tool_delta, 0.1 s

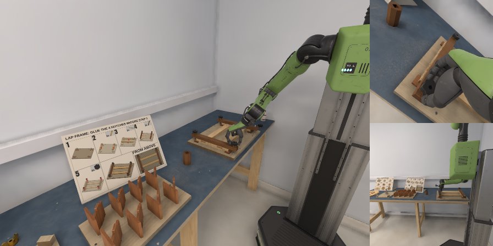R 278 479 864, 5 100 -4, -84 6 54, 33, tips 15 21 125, 24 70 125, 7 70 125, -10 43 55. Base. Camera 567, -1 37 93, 100 3 0

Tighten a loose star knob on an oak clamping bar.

R500499500500500496507t500496499i500505500m500506500r500500501
